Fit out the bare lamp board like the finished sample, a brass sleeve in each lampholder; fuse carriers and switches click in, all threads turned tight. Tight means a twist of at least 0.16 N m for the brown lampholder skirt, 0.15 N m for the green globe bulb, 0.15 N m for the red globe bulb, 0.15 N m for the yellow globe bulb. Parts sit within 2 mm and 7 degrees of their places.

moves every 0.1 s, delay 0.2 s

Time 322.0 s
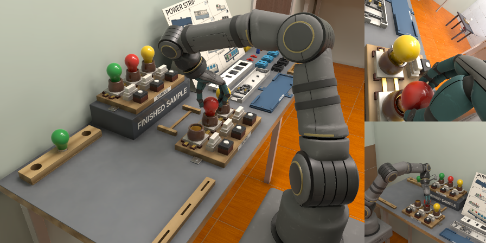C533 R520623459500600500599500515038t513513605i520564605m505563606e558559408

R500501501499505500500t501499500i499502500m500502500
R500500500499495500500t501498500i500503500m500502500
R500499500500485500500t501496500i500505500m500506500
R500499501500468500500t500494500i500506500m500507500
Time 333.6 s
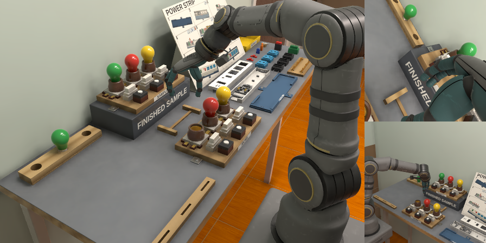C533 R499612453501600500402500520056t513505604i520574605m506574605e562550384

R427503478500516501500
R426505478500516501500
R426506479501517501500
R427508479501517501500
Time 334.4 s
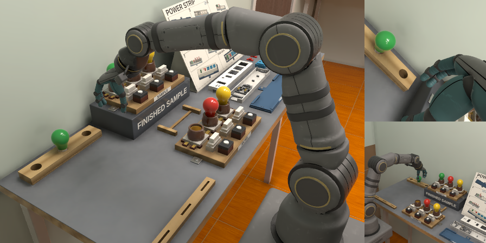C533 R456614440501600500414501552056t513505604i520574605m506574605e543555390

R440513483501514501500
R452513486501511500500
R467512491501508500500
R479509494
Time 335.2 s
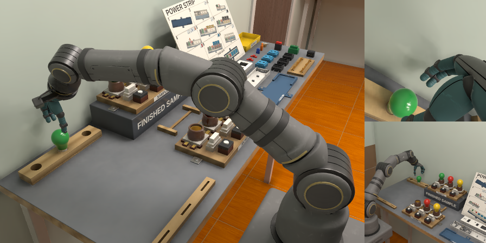C533 R422621430500600500431500573056t513505604i520574605m506574605e517575389

hold
hold
hold
R501499502
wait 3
R500505501
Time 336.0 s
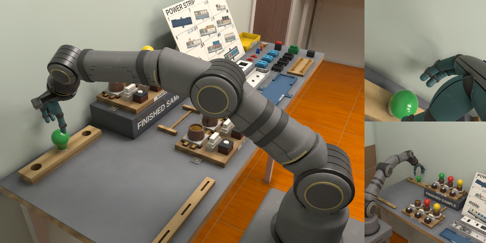C533 R422621430500600500431500573056t513505604i520574605m506574605e517575389

R500510502
R500516502
R501519502
R500520502
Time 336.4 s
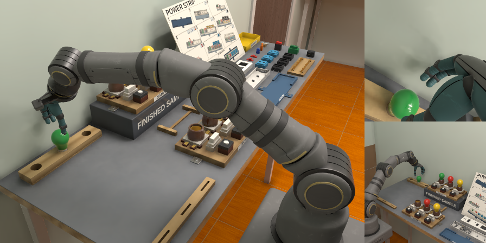C533 R422623431500600500431500573056t513505604i520574605m506574605e516575389

R501518501t500504500i500497500m500497500
R500514501t500507500i500495500m500495500
R501510501i500495500m500495500
R500506501t500506500i500495500m500495500
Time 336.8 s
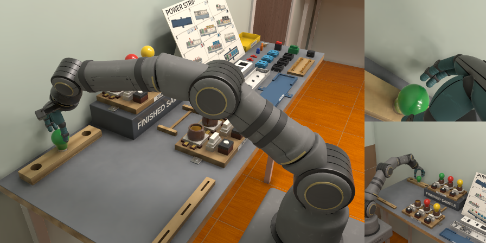C533 R422629431500600500431500573053t513506604i520572605m506572605e516576389

Rt500504500i500495500m500495500
Rt500504500i500495500m500495500
Rt500499500i500495500m500495500
Rt500503500i499499500m500499500
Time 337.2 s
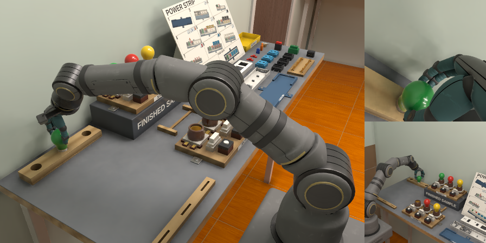C533 R422631431500600500431500573041t513513604i520566605m506566605e516576389

Rt501510499i499497500m500497499
Rt501517497i499495499m499495498
Rt501517497i499493499m499493498
Rt501517497i499491499m500491498
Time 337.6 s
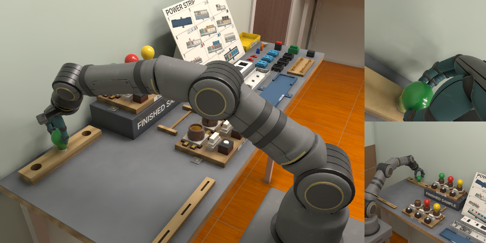C533 R422631431500600500431500573039t513513604i520565605m506565605e516576389

hold
R501496500
R501491500
R501482500
R501473500
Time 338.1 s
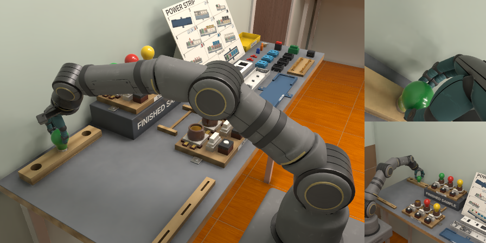C533 R422631431500600500431500573038t513514604i520565606m506564605e516576389

R506468501499497500500
R516467503499490500500
R531470506499481500500
R547475507500471500500
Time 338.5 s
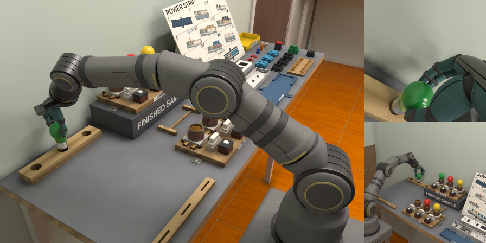C533 R422624431500600500431500572038t513514604i520565606m506564605e517575389

R559480508500463500500
R566485508500459500500
R568489508500457500500
R568492508500457500500
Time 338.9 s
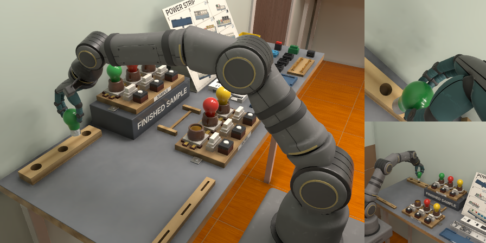C533 R434616433500600500414500552038t513514604i520565606m506564605e530563392

R568494509500456500500
R567496509500456500500
R567497509499456501500e530497510
R567499508499456501500e525500512
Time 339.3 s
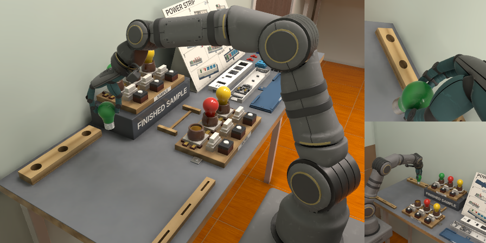C533 R456613436500600501400500508038t513514604i520565606m506564605e548555396

R568500509499456500500
R568501509499456500500t500517497
R568502509499456499500
R567504509499457499500
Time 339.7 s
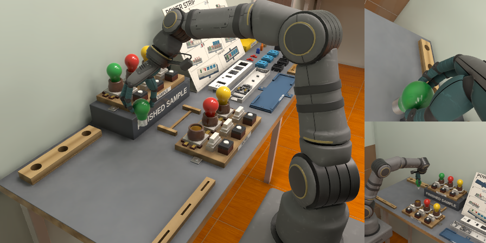C533 R474613438499600501406500466038t513514604i520565606m506564605e557554398

R562505508499460499500
R554506508499466499500
R542506506499473499500
R528507504499481499500
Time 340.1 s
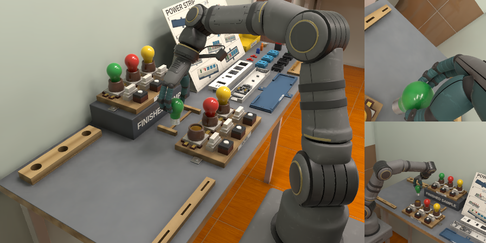C533 R498614441499600501436500423038t512514604i520564606m506564605e561555402

R517506503499489499500
hold
hold
hold
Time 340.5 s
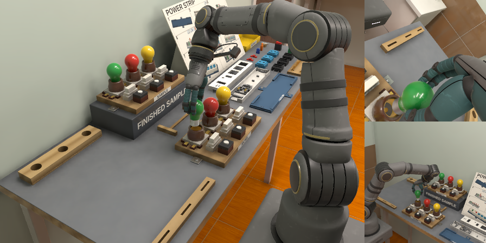C533 R509616442499600500457500410038t512514604i520564606m506564605e563557404

R500500500
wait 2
R499500500499500499500
R498500501498500499500
R498502501
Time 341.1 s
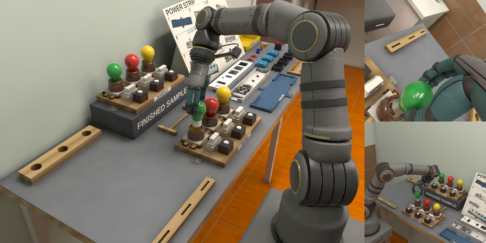C533 R510616442500600500458500409038t512514604i520564606m506564605e563557405

R498503501499500499500
R499505500
R500506500
R500507500
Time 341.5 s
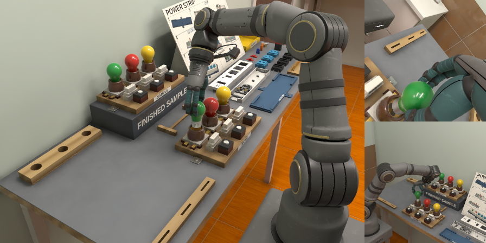C533 R510617442501600498458499409038t512514604i520564606m506564605e562557406

R500508500
R500508500
R500507500501500501500
R500507500
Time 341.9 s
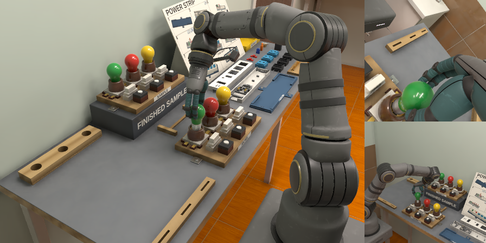C533 R510619442501600498458499409038t512514604i520564606m506564605e562558406

R500506500
R500504500501500501500
hold
hold
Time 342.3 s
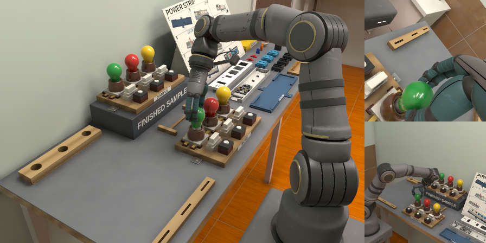C533 R510621442500600499458499409038t512514604i520564606m506564605e562558406

hold
R500502500500519500500
R500502500500538500500
R500502500500555499500
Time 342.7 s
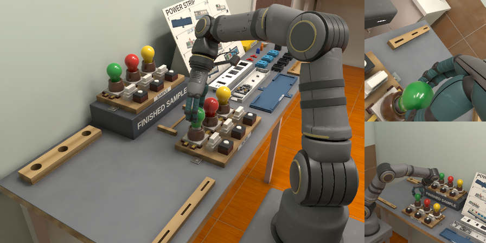C533 R510622442499600500458500409038t512514604i520564606m506564605e563558406

R500502500500561499500
R499502500500563500500t503517497
R500502500500564500500
R500502501500564500500
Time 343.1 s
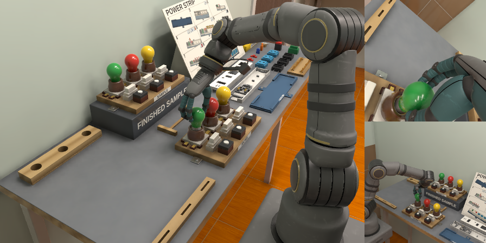C533 R510622442500600500416500445038t511514604i520564606m506564605e564553396

R500502501500564500500
R500502501500564500500
R500502500500564500500e484505439
R500502500500564501500
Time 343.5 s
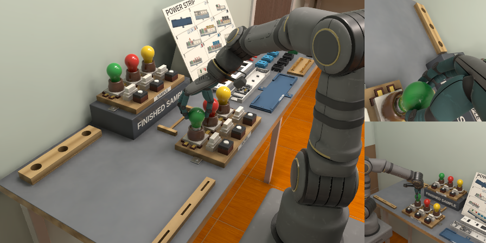C533 R509622442500600500401500512038t512514604i520564606m506564605e563549376

R500501500500564500500t504518497m499493499e466518442
R500501500500564500500
R499501500500564500500e436541446
R500502501500564500500
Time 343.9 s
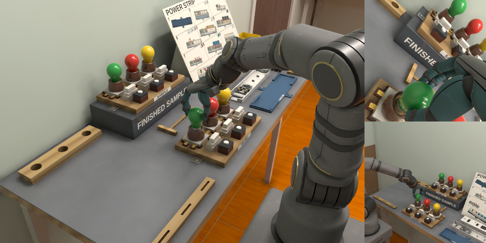C533 R509622442500600499431500573038t512514604i520564606m505565605e557551358

R500503501500564499500e420565465
R501503502500564499500
R501503501500564499500
R500503501500564499500e442560513
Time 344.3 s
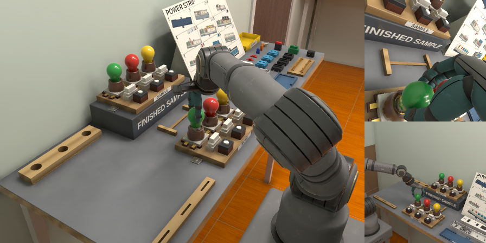C533 R509622442499600500494500600038t513515605i520565606m505565606e536565342

R500503501500564500500t501516497m500491498e454544525
R500503501500564500500e463529537
R500502501500562500500e474511543
R500502501499555500500
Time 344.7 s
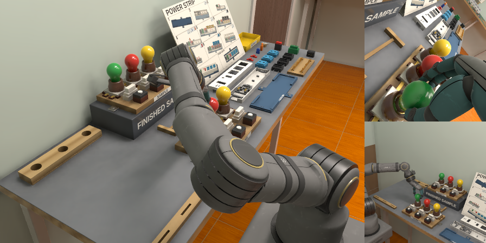C533 R509622442500600500560500580038t513515605i520565606m505565606e517585343

R500502501499546500500t501512498i500493499m500494499e487499539
R500502501499533500500t500504500i500498500m500498500
R500502501499521500500t500499500i500501500m500501500
R500501501500511501500i499502500m500502500
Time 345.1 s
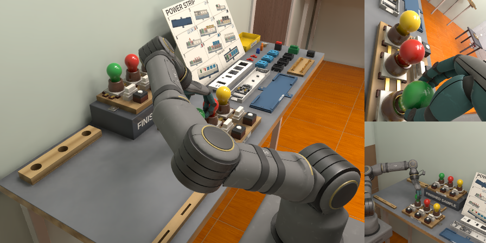C533 R510622442500600500595500532038t513514605i520565606m505565606e509588356

R500500500500504501500t500499500i499502500m500502500
R500499500500494501500t501499500i500503500m500502500
R500499501500483500500t501495500i500505500m500505500
R500499501500465500500t500494500i500505500m500505500
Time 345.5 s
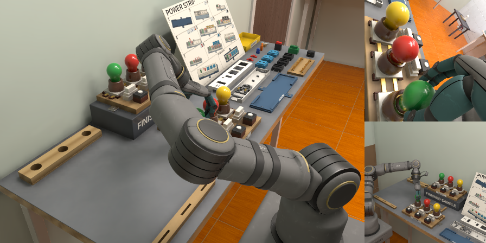C533 R510623442500600500598500519043t512512605i520567606m505567606e508588361

R500498501500449500500
R500498500500438500500t500498500
R501498500500433500500
R500499500500432500500
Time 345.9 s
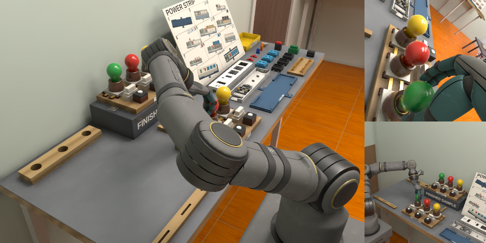C533 R509622443500600500584500555053t513506605i520572606m505572606e511585354

R500499501501432500500
R500499501501432500500
R500500500501432500500e581444518
R501501500501432500500
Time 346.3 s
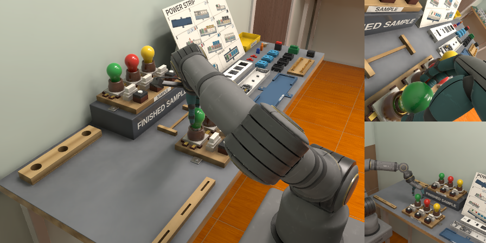C533 R509621442500600499524501597053t513506605i520572606m505572606e528571343

R501503501501432500500e577459546
R501504502500432499500
R501505502500432499500
R500503502500432499500
